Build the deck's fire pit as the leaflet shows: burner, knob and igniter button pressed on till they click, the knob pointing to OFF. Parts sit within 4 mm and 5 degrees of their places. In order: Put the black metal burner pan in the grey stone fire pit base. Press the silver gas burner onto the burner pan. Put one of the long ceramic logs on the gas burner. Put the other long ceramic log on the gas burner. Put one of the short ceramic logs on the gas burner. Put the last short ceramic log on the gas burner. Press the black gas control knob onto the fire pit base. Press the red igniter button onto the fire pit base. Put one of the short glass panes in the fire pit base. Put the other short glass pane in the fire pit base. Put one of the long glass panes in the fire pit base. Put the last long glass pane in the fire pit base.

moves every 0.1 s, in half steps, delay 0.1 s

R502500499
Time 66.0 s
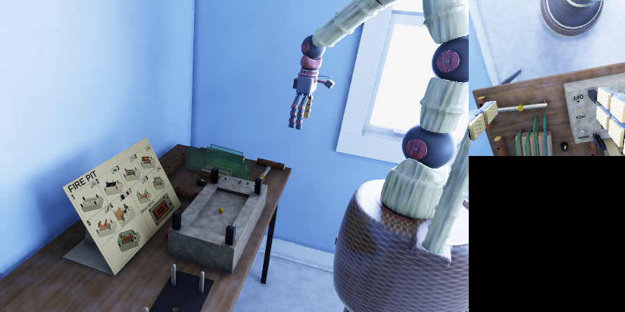C525 R571610563501600499456500410132e620482492

B502499500
B507497500
B515495500
R498504501 B522492500
B529490499
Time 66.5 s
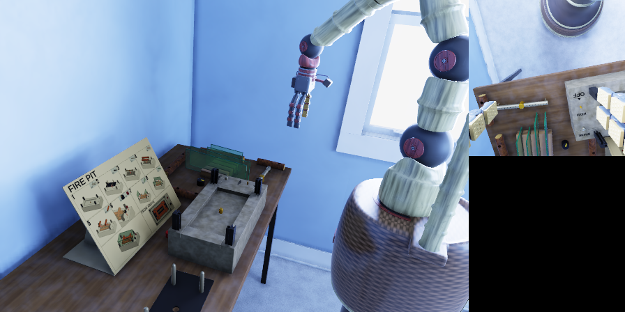C525 R567610567501600500456500410132e616482496

B534487499
B539486499
B541485500
B543485500
B543484499
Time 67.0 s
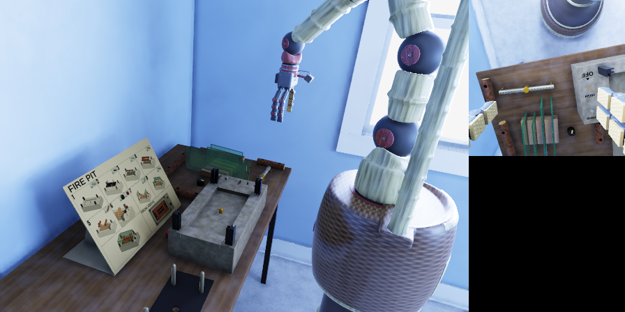C525 R551610584501600499456500410132e602482511

B541485499
B538486499
B534488500
B529489500
B522492500
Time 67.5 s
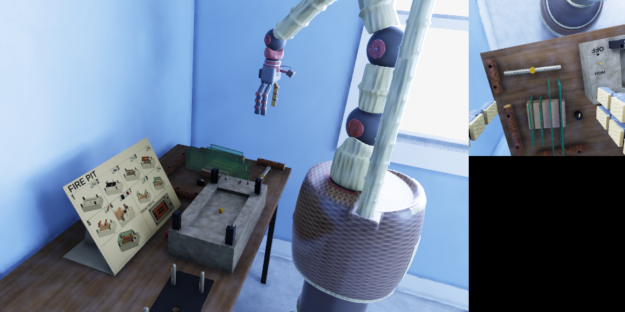C525 R539610597501600499455500411132e589482525

B515495500
B507498500
hold
hold
hold
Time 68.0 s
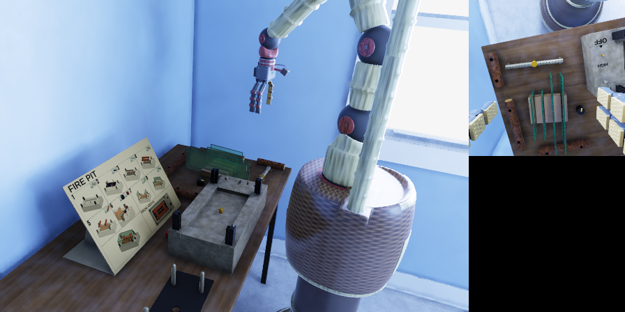C525 R537610600501600499455500411132e586482528

hold
R497482492
R493464478500498500500
R484474442501492502500
R473504408500488500500
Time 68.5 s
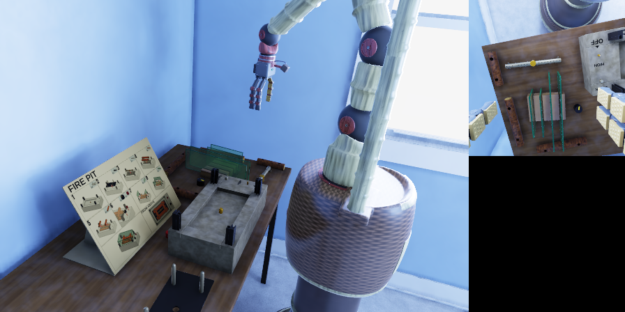C525 R535605595500600500457500410132e588480523

R465528391500480500500
R461538392500474500500
R463542395498468501500
R463542395498464501496
R465542394498462501500
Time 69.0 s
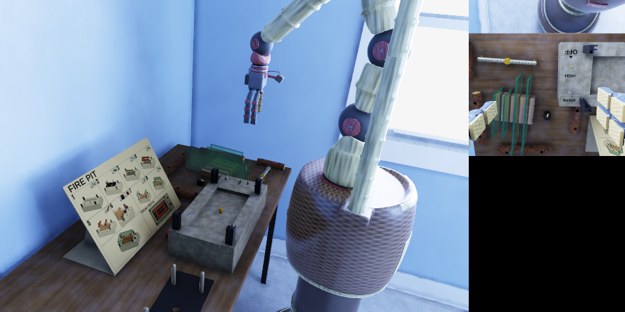C525 R526613568501600501480501402132e589480515

R465542394498462501495
R465542394497462502500
R465542394497462502500
R463542395497464502495
R465542394496464501497
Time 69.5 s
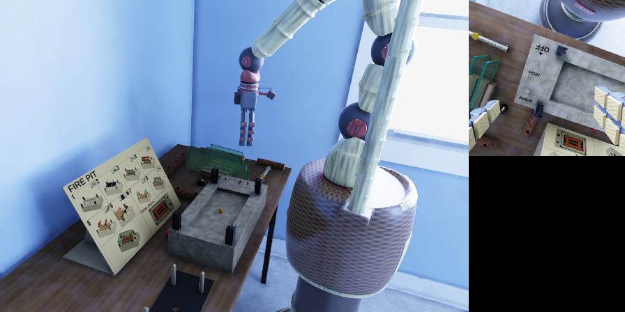C525 R516623541501600501513501401125e585481510

R463542395496462501500
R463542395497462502500
R464540397497462502500
R466540395497462502497
R465542394497462502500
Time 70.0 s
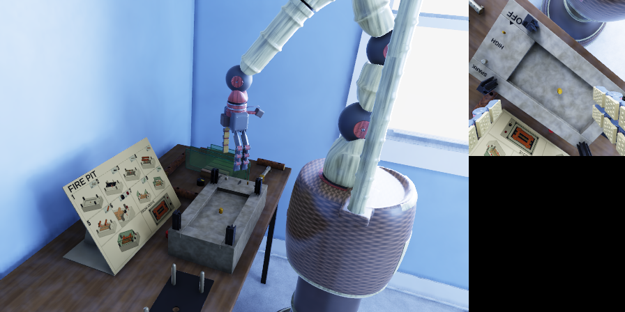C525 R507634514501600501544501410121e574485506

R463542395497462502500
R463540395497462502500
R463540395497464502497
R465542394497464500500
R465542394497462500500
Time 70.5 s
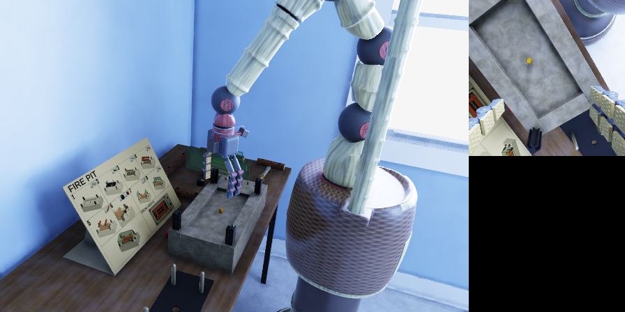C525 R498644487501600501571500429118e560491496

R462540393497462502500
R462540393497462502500
R463540395497462502500
R463542395497464502500
R464544397497466502500
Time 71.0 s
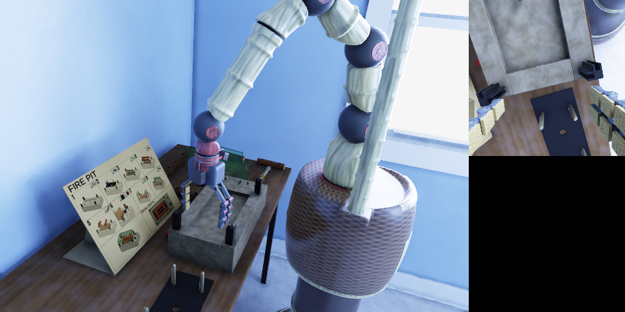C525 R488654459500600501590500456118e547501481

R465550401497470500500
R469564413497476500500
R475578431497482502500
R486574458
R494558482497496502500
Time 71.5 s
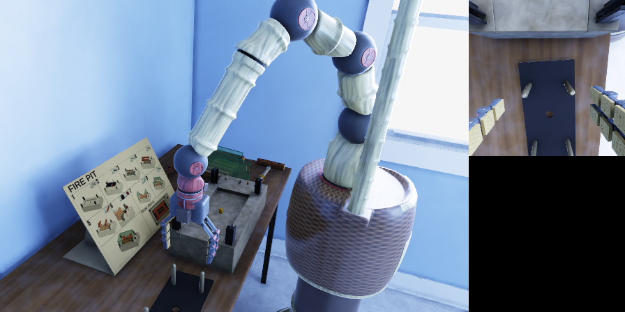C525 R482672439501600501596500474118e535515467

R496530495
R501512502
hold
R503502500
hold
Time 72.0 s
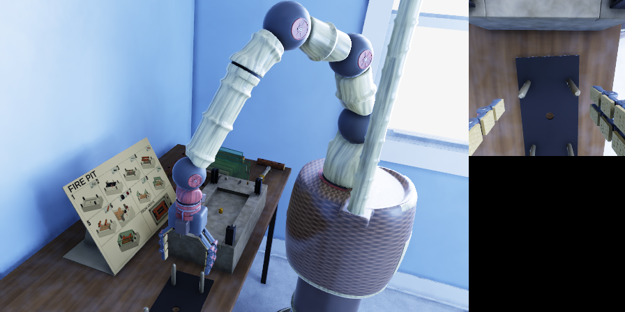C525 R481674439500600500597500474118e534518466

hold
hold
R504502502
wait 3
R506518505500500500497
R509536508500500500494
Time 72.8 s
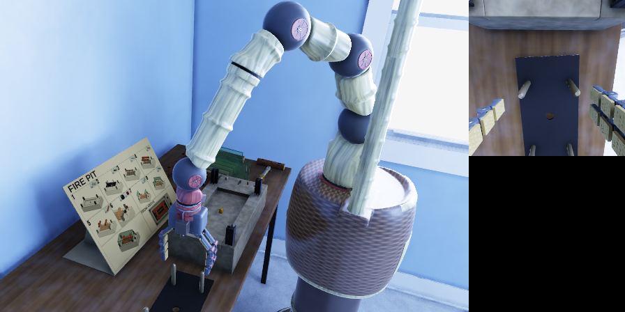C525 R481675439500600500597500474118e533518466

R509554508
R502562503
R503566500
R503564500501500502494
R503552500
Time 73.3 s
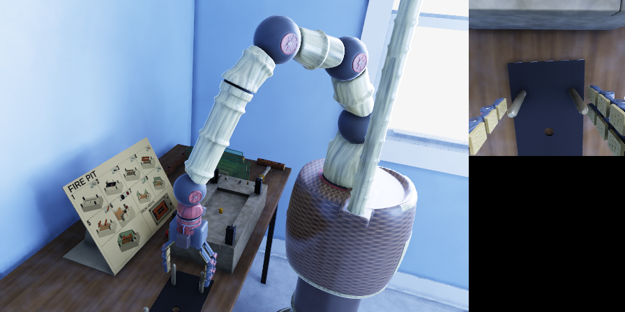C525 R482689440501600500597499474111e527529463

R503538500
R501520502
hold
hold
R503500500498500501460
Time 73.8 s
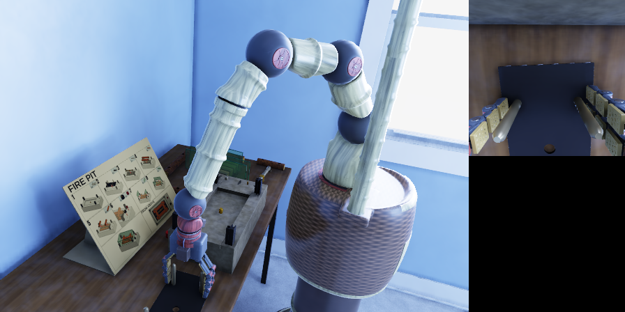C525 R482696440500600501597500474109e525533462

R502500499500500500460
R502500499500500500460
hold
hold
R502500503500500500460
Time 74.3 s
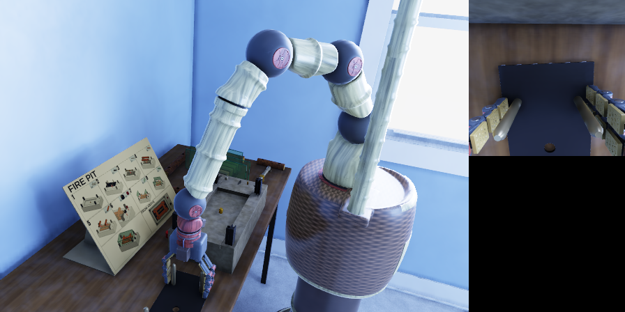C525 R482696440500600500597500474105e525533462

R501500502500500500460
R501504502500500500460
R503504500498500501490
R503504500498500501490
R503504500500500500490
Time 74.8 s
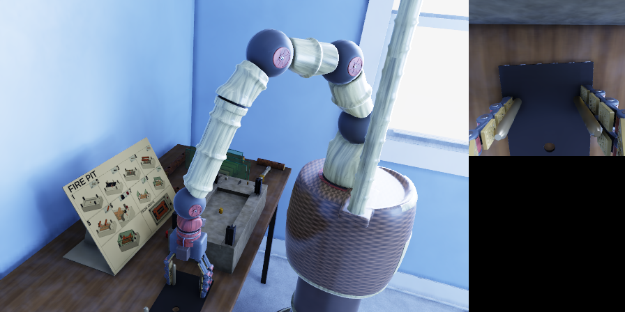C525 R482695440500600500597500474096e525533462

hold
hold
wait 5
R503482500
R504460502
R501432502
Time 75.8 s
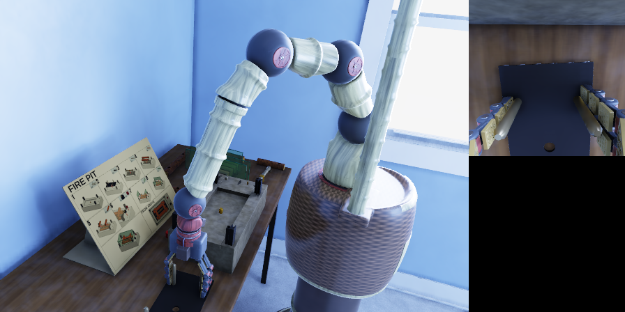C525 R483694440501600501596500474095e526530463

R501418502
R502400503497500502500
R504394505
R505392506
R504394509497502500500
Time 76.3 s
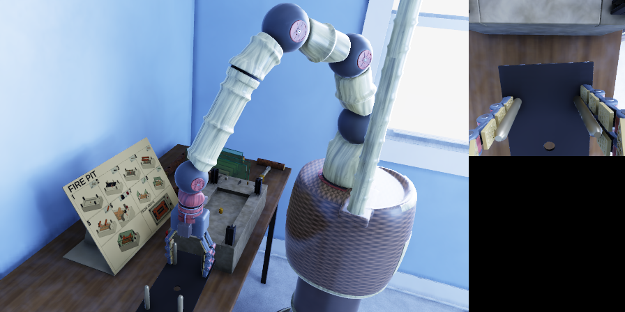C525 R483671441500600501597500474095e537513468

R504394512
R505394514
R509396518
R508394521
R509396526496502501500
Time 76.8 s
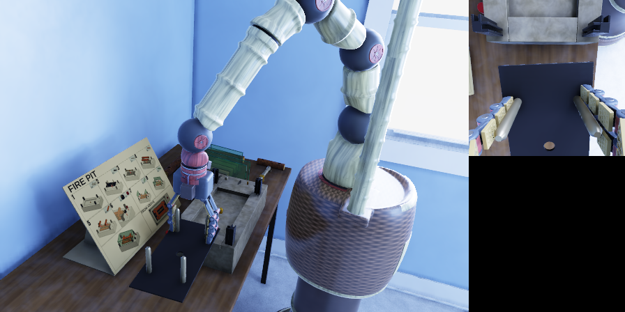C525 R484645445500600501596500474095e550498477

R510398530
R515400536
R516402541498502501500
R517408550
R519414558
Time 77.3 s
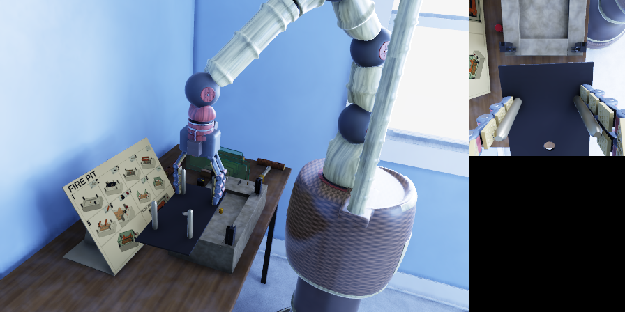C525 R486620453500600501596500473095e566487487

R522424569497502500500
R525434576
R528448587
R530460593498502501500
R531478597
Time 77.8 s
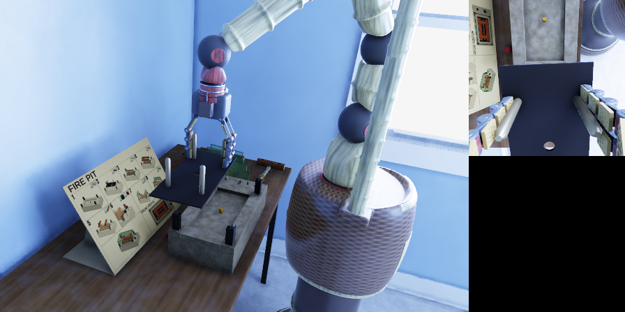C525 R492604472501600500596499472095e581480497

R532492599498502501500
R532504599498502501500
R532514599
R530528595
R529540591
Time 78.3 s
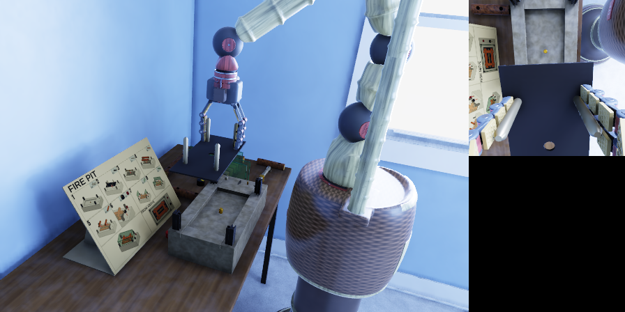C525 R500605500500600499596499471095e589479502

R527554585498502501500
R525564576
R521576567
R518584557
R515592546498502501500
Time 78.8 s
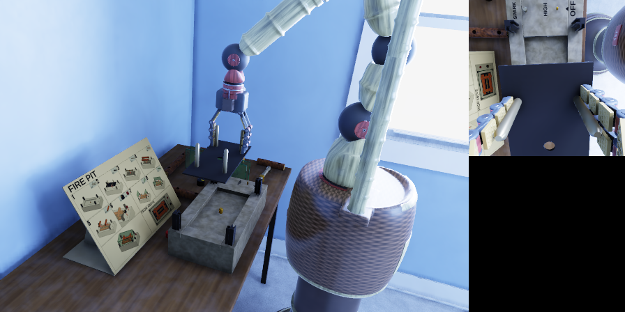C525 R505620517500600499595499470095e582482506

R513596538
R510598530
R509600526
R509600518
R507600512
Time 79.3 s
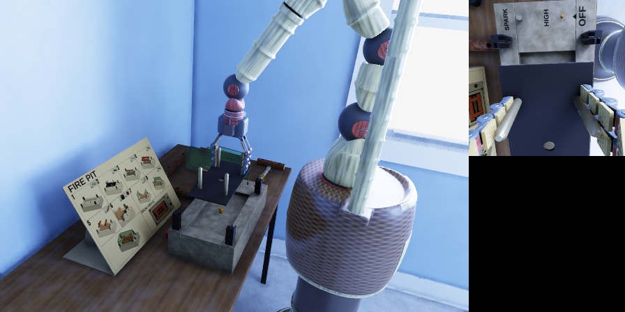C525 R507645525501600500595499469095e564491512

R504592509
R504582505
R502562503
R503546500
R503524500
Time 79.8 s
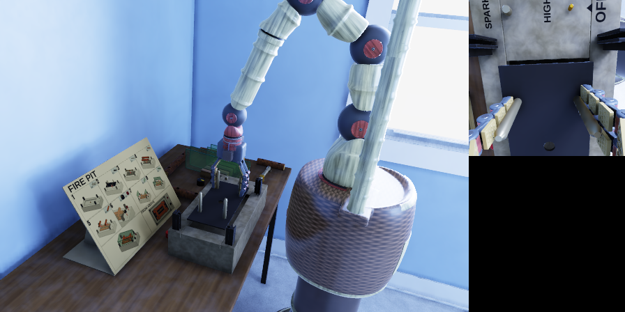C525 R508666527501600500595499469095e549502516

hold
hold
R503498500497502502500
R503498500
R503498500496500501500
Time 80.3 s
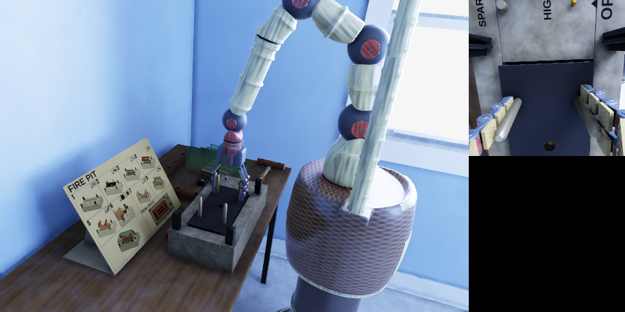C525 R508668526500600500595500469095e549503517

hold
hold
R501504502495500504500
R500510503
R502516503
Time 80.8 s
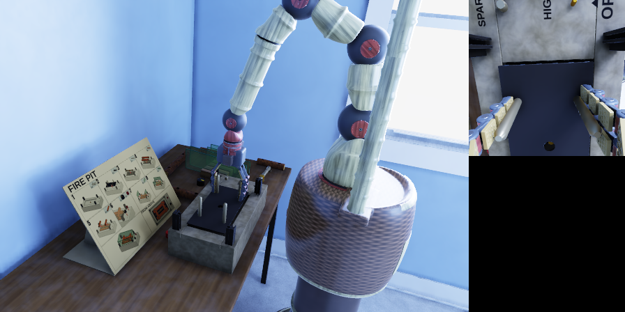C525 R508669527499600498595500469095e548504518

R501516502
R501518502
R498524501
R498528501
R498534501
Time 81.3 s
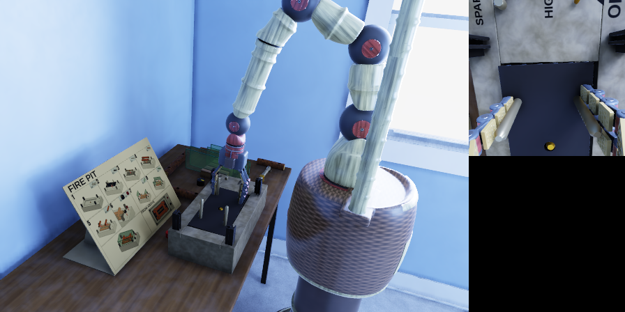C525 R508671527495600500595505470096e547505518

R498536501
R497538502
R497538502
hold
hold
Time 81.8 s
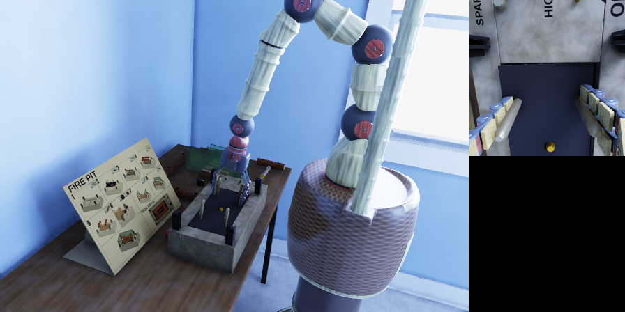C525 R508672527491600501595509471096e547506518

R497514502
R498494501
R503480500
R507474500
R509476498497506502500
